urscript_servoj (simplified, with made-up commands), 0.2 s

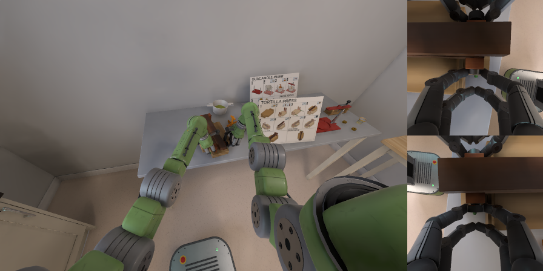R joints 18 26 62 1 56 -116 14, 605 -293 65, 0 31 -95, 99 11 4, 19, tips 19 -16 146, 18 19 146, -18 6 142, -18 -6 141. L joints -31 28 49 17 41 -96 66, 590 -164 68, 10 -30 -95, -99 -12 -7, 18, tips 18 16 146, 18 -18 146, -18 -6 142, -18 6 142. Torso joints 734. Base. Camera 114 -20 730, 66 -15 -74, -22 -98 0
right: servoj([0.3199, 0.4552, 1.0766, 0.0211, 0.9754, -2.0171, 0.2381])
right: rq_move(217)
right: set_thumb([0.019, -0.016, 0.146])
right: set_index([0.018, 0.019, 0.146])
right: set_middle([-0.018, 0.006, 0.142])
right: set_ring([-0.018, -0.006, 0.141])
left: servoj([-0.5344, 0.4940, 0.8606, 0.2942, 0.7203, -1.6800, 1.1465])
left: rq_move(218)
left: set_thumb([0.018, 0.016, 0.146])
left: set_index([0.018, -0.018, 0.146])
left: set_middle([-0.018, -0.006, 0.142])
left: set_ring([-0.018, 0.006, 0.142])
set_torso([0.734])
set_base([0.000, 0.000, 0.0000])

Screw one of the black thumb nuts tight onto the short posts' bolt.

right: servoj([0.3127, 0.5213, 1.0008, 0.0303, 0.9895, -2.0679, 0.2833])
right: rq_move(245)
right: set_thumb([0.019, -0.010, 0.144])
right: set_index([0.018, 0.010, 0.143])
right: set_middle([-0.018, 0.010, 0.144])
right: set_ring([-0.018, -0.009, 0.143])
left: servoj([-0.5349, 0.4901, 0.8648, 0.2957, 0.7200, -1.6814, 1.1480])
left: rq_move(247)
left: set_thumb([0.018, 0.003, 0.142])
left: set_index([0.019, 0.000, 0.138])
left: set_middle([-0.018, 0.001, 0.139])
left: set_ring([-0.018, -0.001, 0.139])
set_base([0.000, 0.000, 0.0004])
